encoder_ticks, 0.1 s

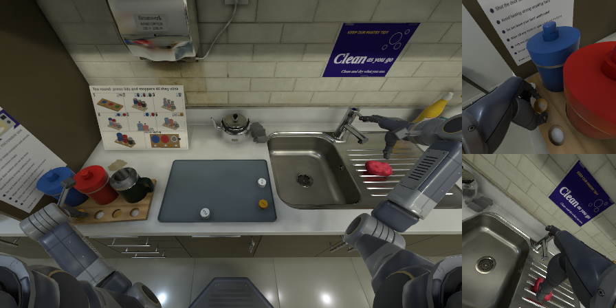R joints 41 47 3 84 30 -92 -34, 540 -484 223, 21 0 -98, 98 1 21, 96, tips -12 -11 117, 26 138 102, 4 140 113, -16 134 108, -36 121 88. L joints 44 8 9 101 -6 -67 38, 362 548 36, 34 -4 -94, -10 -99 0, 17, tips 15 -25 124, 15 -69 125, 6 -45 62, -10 -43 55, -22 -42 51. Torso joints 692. Base. Head 0 49. Camera 111 0 650, 66 0 -75, 0 -100 0
2520,2582,2086,3001,2390,1003,1666,96,-12,-11,117,26,138,102,4,140,113,-16,134,108,-36,121,88,2544,2134,2153,3197,1981,1283,2480,17,15,-25,124,15,-69,125,6,-45,62,-10,-43,55,-22,-42,51,692,0,0,2048,2048,2602

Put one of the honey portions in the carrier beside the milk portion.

2520,2582,2086,3001,2390,1003,1666,96,-12,-11,117,25,139,102,4,139,114,-15,133,108,-36,121,88,2544,2133,2153,3197,1982,1282,2480,24,15,-18,124,15,-77,125,6,-44,65,-10,-42,57,-21,-41,51,692,0,0,2048,2048,2602
